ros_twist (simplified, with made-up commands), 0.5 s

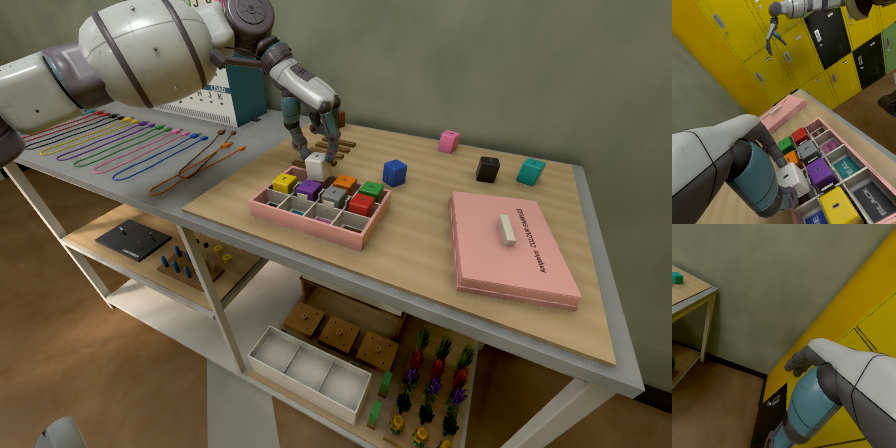R 634 -538 248, 0 0 -100, 100 0 0, 119, tips 21 -14 152, 30 130 154, 6 130 155. L 654 444 107, 3 -11 -99, -25 96 -12, 20, tips 22 -29 153, 23 -83 155, 9 -56 79. Base. Head 40 39. Camera 246 55 381, 59 50 -63, 64 -77 0

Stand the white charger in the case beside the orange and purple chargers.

right_twist: {linear: {x: 0.000, y: 0.000, z: 0.000}, angular: {x: 0.00, y: 0.00, z: 0.00}}
right_gripper: {position: 0.119}
right_thumb: {thumb_x: 0.000, thumb_y: 0.000, thumb_z: 0.000}
right_index: {index_x: 0.000, index_y: 0.000, index_z: 0.000}
right_middle: {middle_x: 0.000, middle_y: 0.000, middle_z: 0.000}
left_twist: {linear: {x: 0.000, y: 0.000, z: -0.067}, angular: {x: 0.01, y: -0.01, z: 0.00}}
left_gripper: {position: 0.006}
left_thumb: {thumb_x: -0.002, thumb_y: 0.020, thumb_z: 0.004}
left_index: {index_x: -0.004, index_y: -0.019, index_z: 0.005}
left_middle: {middle_x: 0.000, middle_y: 0.000, middle_z: 0.000}
cmd_vel: {linear: {x: 0.000, y: 0.000}, angular: {z: 0.000}}
head: {pan: 0.00, tilt: 0.00}
